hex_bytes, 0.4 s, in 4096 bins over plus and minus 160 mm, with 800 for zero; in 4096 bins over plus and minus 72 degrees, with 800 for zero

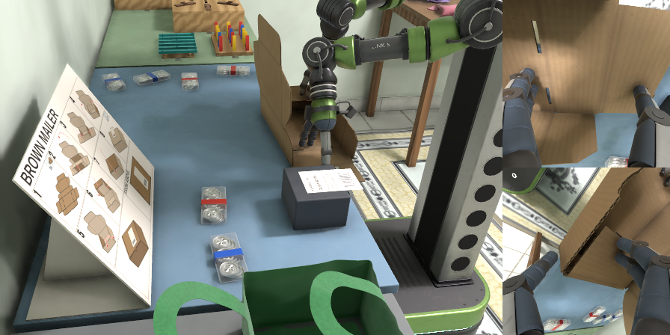R 190 543 1258, -30 94 -17, -50 -31 -81, 79, tips 0 -48 145, 12 49 146, -12 47 147. L 170 599 994, -5 100 -1, 20 0 -98, 126, tips 0 75 145, 12 -75 146, -12 -74 146. Base. Camera 1416, 1 54 84, 100 -2 0

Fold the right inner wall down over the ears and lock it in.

6DF86480586B8015846408008008008007EF7FF80080080080680580B800800800000800800800800800800800800800800800800
